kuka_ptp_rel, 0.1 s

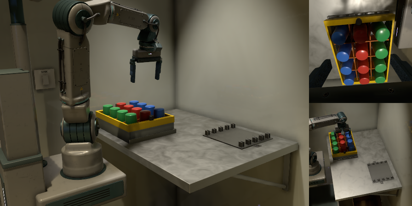R joints -58 -17 -43 110 -2 79 -74, 375 55 252, 0 17 -99, -100 -1 0, 110. Torso joints 460. Base. Camera -288 -1002 413, 54 81 -21, 83 -56 -3

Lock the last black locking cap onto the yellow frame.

END
